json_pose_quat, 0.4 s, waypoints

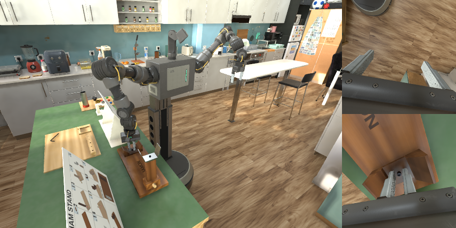R 282 -502 908, 0 1 -100, -36 -93 -1, 18. L 344 454 1190, 0 0 -100, 0 100 0, 110. Base. Camera 1117 -860 1638, -68 55 -48, 62 78 1
{"right": {"position": [0.282, -0.502, 0.908], "rotation": [0.005, -0.983, 0.184, 0.003], "gripper": 0.018}, "left": {"position": [0.344, 0.454, 1.190], "rotation": [0.000, 0.000, -1.000, 0.000], "gripper": 0.110}, "base": [0.000, 0.000, 0.000]}

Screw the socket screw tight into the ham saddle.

{"right": {"position": [0.282, -0.501, 0.909], "rotation": [0.004, -0.949, -0.316, 0.003]}, "left": {"position": [0.344, 0.454, 1.189]}}
